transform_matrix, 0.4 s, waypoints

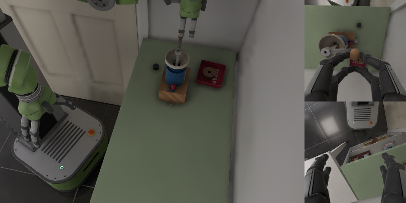R 373 -108 236, 0 0 -100, 0 100 0, 126, tips 18 -74 147, 18 74 147, -18 74 147, -18 -74 147. L 540 427 248, 1 -3 -100, -35 94 -3, 15, tips 19 14 146, 18 -17 146, -18 -5 142, -18 4 142. Base. Camera 824 -255 918, -29 45 -84, 85 53 0
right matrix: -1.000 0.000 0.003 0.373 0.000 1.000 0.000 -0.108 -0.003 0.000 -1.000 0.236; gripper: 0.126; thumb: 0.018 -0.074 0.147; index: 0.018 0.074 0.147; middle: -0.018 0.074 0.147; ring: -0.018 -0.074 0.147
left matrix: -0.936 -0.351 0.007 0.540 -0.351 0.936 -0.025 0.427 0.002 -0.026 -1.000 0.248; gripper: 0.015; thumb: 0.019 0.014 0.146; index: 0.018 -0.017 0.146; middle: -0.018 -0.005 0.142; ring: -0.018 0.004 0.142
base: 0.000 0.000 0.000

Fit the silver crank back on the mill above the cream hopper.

right matrix: -1.000 0.000 0.003 0.374 0.000 1.000 0.001 -0.108 -0.003 0.001 -1.000 0.236
left matrix: -0.936 -0.351 0.026 0.539 -0.352 0.933 -0.073 0.429 0.001 -0.077 -0.997 0.230; gripper: 0.001; thumb: 0.018 -0.023 0.121; index: 0.017 0.036 0.104; middle: -0.018 0.034 0.110; ring: -0.018 -0.035 0.109
